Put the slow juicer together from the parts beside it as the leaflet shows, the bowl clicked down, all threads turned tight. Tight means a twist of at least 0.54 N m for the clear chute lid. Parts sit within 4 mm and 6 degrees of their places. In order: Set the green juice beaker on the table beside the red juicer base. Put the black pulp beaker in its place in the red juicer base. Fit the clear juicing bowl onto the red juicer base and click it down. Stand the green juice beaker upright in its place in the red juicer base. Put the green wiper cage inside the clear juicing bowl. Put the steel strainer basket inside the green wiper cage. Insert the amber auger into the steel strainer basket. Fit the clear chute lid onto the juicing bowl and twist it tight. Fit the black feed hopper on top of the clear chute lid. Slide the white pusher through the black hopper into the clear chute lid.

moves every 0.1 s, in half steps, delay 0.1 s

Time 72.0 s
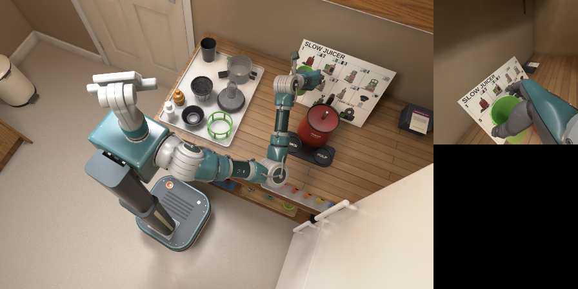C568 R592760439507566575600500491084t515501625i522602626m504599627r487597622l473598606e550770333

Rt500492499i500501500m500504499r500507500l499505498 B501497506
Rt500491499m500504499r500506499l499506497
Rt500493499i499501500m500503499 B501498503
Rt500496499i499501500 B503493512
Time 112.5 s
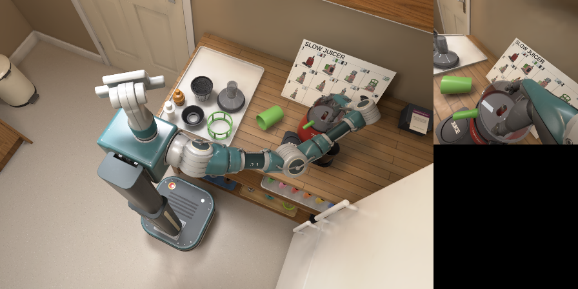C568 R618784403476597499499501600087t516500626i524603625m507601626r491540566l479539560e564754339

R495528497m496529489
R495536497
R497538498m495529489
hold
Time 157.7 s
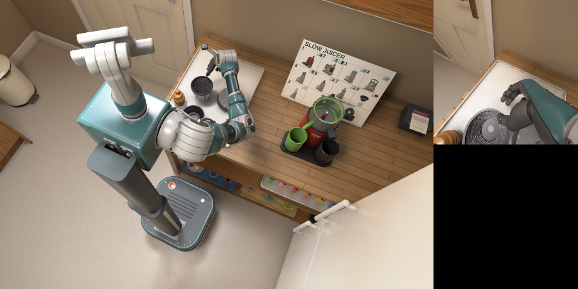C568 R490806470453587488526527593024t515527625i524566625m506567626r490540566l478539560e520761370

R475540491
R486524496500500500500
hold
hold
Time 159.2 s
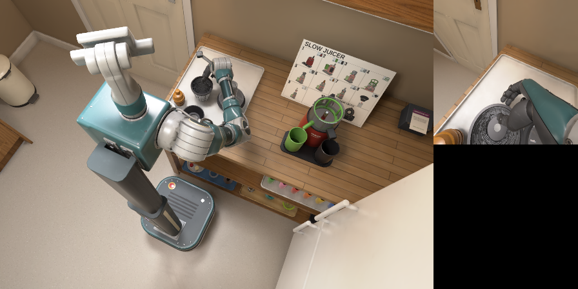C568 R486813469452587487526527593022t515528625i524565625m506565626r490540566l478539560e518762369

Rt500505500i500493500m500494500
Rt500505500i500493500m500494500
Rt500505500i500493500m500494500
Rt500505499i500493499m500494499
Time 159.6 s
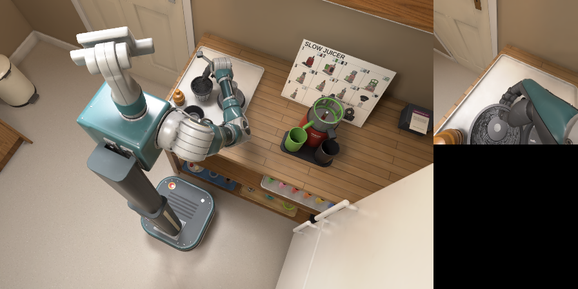C568 R486813469452587487526527593005t515537625i524556626m506556626r490540566l478539560e518762369

Rt500505499m500499499
Rt500509497i499495498m499495497l501500499
Rt503527488i496487494m499487493r500500497l501501498
R498498499t506541475i494479489m498479487l501500497
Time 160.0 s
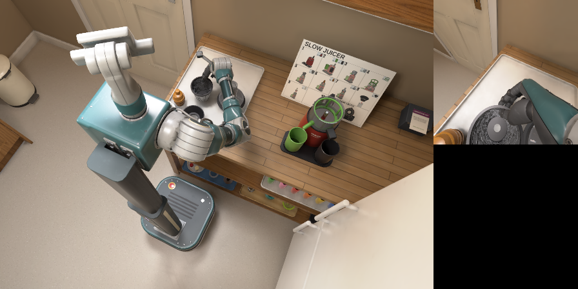C568 R486813469452587487526527593000t515539624i524552626m506553625r490540566l479539559e518762369

Rt507544471i494477488m497478486r500500497l501500497
Rm496478486r500500497
R498480499i494478488r500500497l500500498
R498448499r500500497l500500498
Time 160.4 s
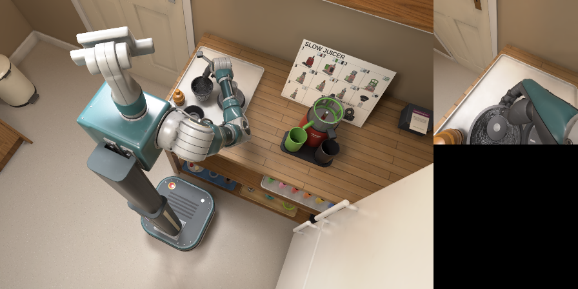C568 R486813469452587487526527593000t515541624i523551625m507553625r490540562l479539556e518762369

R498424499r500500497l500500498
R500416500
R509418496r500501497l500501498
R526418493499504502500
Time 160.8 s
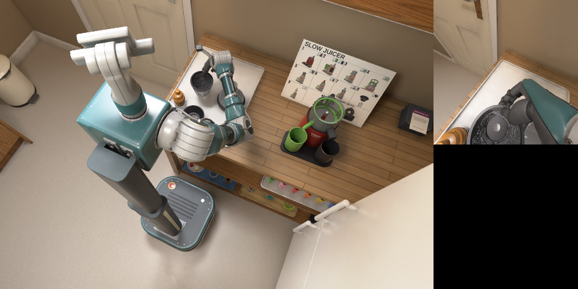C568 R486798469452587488526527593000t515541623i524551625m507553625r490540559l479539554e522760370

R546422484499506502500
R564424477500508500500r499501499l500501499
R575426475500510500500e553472484
R578426474498512499500
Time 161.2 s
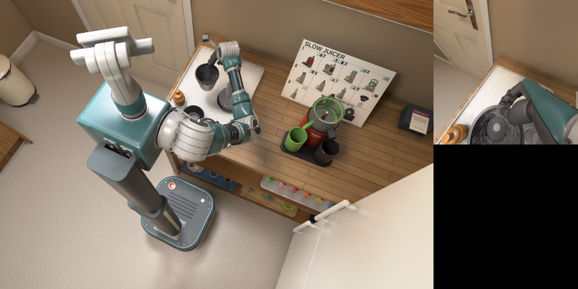C568 R495784466452587490529527592000t515541623i524551625m507553625r490541557l479540552e528757368

R581430473498512499500t508543472r500502499l500501499
R581434473500514500500
R586444469499516502500
R591456465499518502500
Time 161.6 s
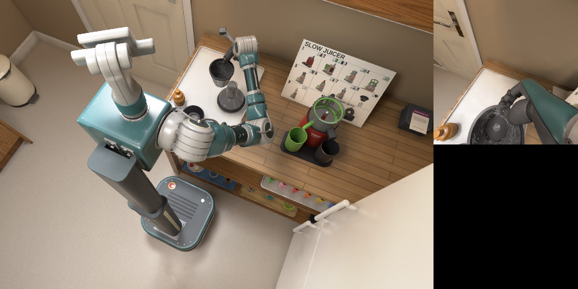C568 R513770461451587495538527589000t515541624i524551625m507553625r490543556l478542551e538751364

R597466462498520499500
R600474462498520499500
R600476459498520499500
R600478459500520500500
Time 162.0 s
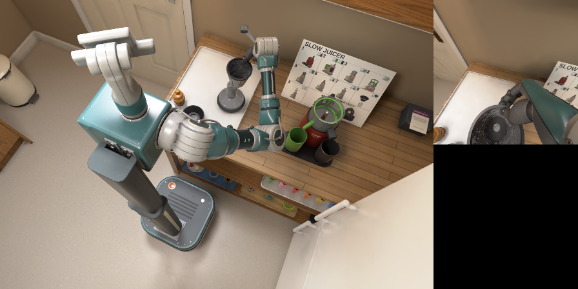C568 R536762453451587502551527581000t515541624i524551625m507553625r490543556l478542551e547746353

R600478459500520500500
R598478458500520500500
R598476458498520499500
R597476455498520499500
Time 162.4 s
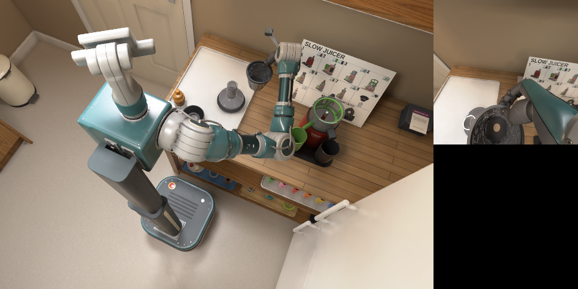C568 R557757444451587509562527573000t515541624i524551625m507553625r490543556l478542551e553741345

R597476455498520499500
R597478452500520500500
R597476452500520500500
R597476452500520500500
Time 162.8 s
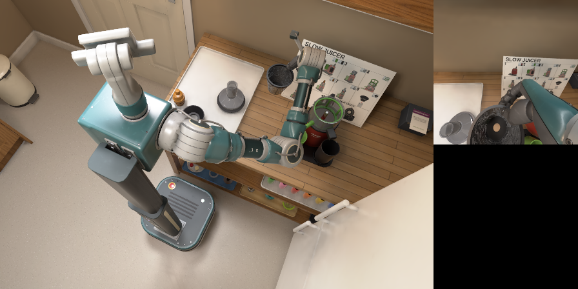C568 R578753435453587516572528563000t515541624i524551625m507553625r490543556l478542551e557736338

R595476451498520499500
R593478450498522499500
R594482449501522498500t509543471i494478487
R594488449501520498500
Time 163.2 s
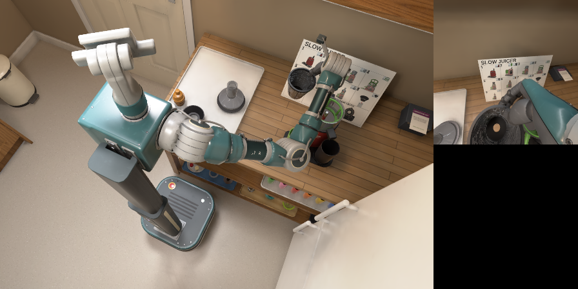C568 R599749425456587522581528552000t515541624i524551625m507553625r490543556l478542551e560731334

R594496449500518500500
R592508449498518499500
R585520452498516499500
R574532455499512497500
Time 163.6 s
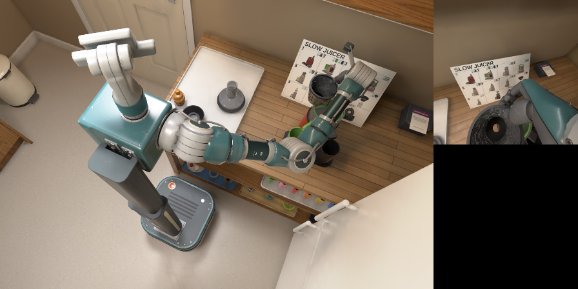C568 R619750415459587528587528541000t515541623i523551625m507552625r490543556l478542551e562726334

R553544465501508498500
R529554481
R510548492
R499530497498502499500
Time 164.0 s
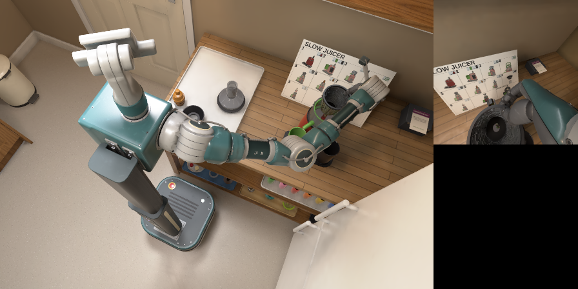C568 R630759409460587530589528537000t515541623i523551625m507553625r490543556l478542551e561727335

R497510498
hold
hold
hold
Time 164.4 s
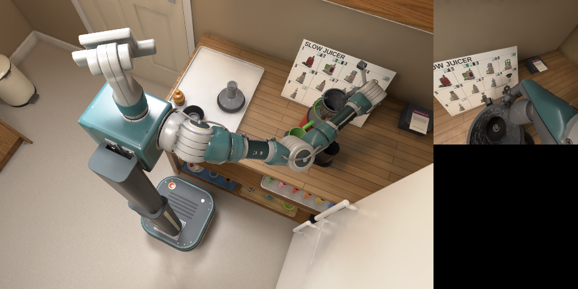C568 R630762409461587530589528536000t515541623i523551625m507552625r490543556l478542551e561728335

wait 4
R494496498
hold
R495496497
hold
hold
R495502504496500500500
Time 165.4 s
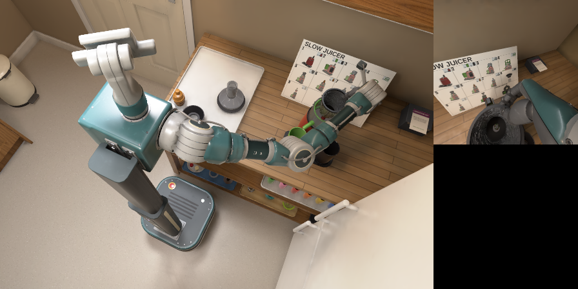C568 R630762409461587530589528536000t515541623i523551625m507552625r490543556l478542551e561728335

R495510508488500500500
R496516507
R496522502496500500500
R495532497498500499500
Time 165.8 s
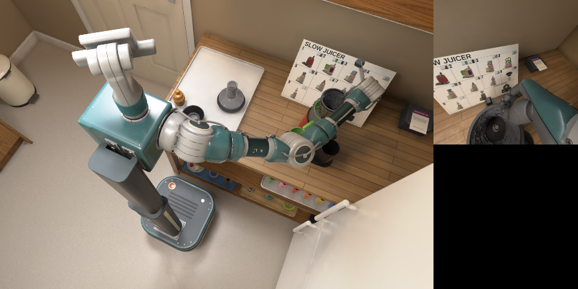C568 R630765411461588526589529534000t515541623i523551625m507552625r490543556l478542551e561727338

R495538497
R495536497
R496530500
R496526500
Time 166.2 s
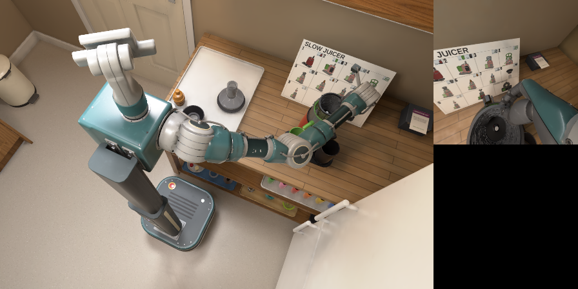C568 R630773410461589525589529534000t515541623i523551625m507552625r490543556l478542551e560730339

R497518498
R495508497
hold
hold
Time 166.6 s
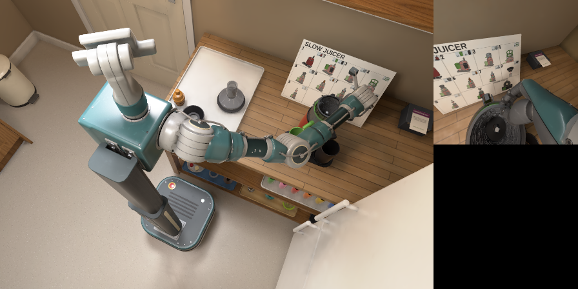C568 R630776410461589525589529534000t515541623i523551625m507552625r490543556l478542551e559731339

R497496498
R497498498t507534481i496483492m498483490
Rt502513495i499494497m499494497
Rt500499500i500501500m500501500
Rt500499500i500501500
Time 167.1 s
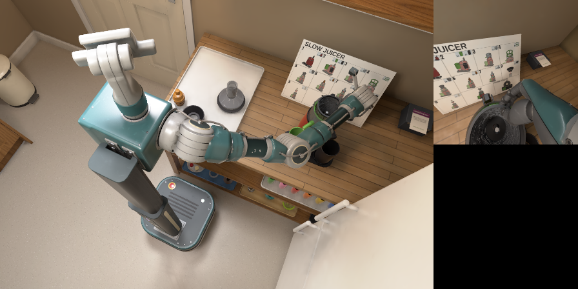C568 R630776410461589525589529534000t515540624i524552625m506554625r490543556l478542551e559731339

Rt500499500i499501500m500501500
Rt500499500i500502500m500502500
Rt500495500i500507500m500506500r500499501l500499501
Rt500490500i500511500m500510500r500499502
Rt500492500i500508500m500508500r500498506l501498505
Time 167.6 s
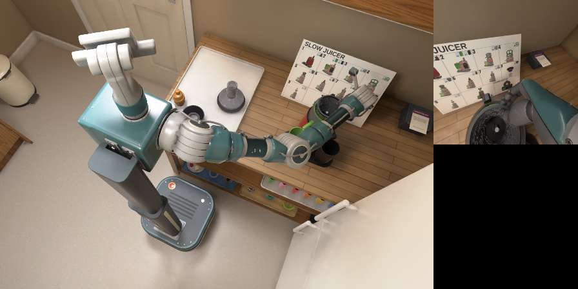C568 R630776410461589525589529534004t515537624i523556625m507557625r490543556l478542551e559731339

Rm500507501r500499504l501499504
Rr500499507l501499506
Rm500506502r500499505
Rm500507502r500499503l501499503
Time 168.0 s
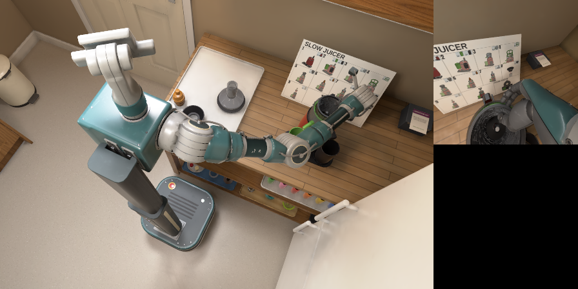C568 R630776410461589525589529534018t515529624i523564625m506561624r490541562l479540556e559731339

Rm500508502r500500501l500500502
Rr500500501l500500501
Rm500509503
hold
R499496497m500510503
R509474489m500510503
R518450483m500510503
